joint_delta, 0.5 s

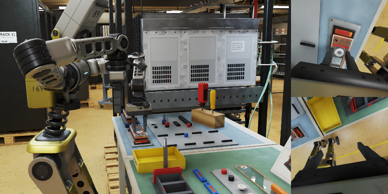R joints -8 105 32 134 -63 96 -129, 273 -297 230, 0 0 -100, 0 -100 0, 110. L joints 97 20 -110 114 -91 71 13, 341 31 47, 0 0 -100, -99 -16 0, 38. Torso joints 431. Base. Camera 339 -1243 424, 3 98 -17, 100 -3 -2

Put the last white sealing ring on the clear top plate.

R500501500500501499501500 L519604494530506509422503 B500500500
